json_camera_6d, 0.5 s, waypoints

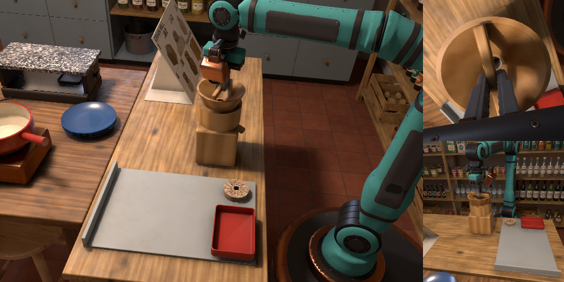R 29 -163 1130, -6 76 64, 94 26 -23, 12. Camera 860, 5 -77 -64
{"arm": {"position": [0.029, -0.163, 1.130], "rotation": [0.346, -0.589, 0.730, 0.937, 0.264, -0.230], "gripper": 0.012}}

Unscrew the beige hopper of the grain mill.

{"arm": {"position": [0.030, -0.164, 1.129], "rotation": [-0.724, -0.471, 0.504, 0.688, -0.439, 0.578], "gripper": 0.000}}
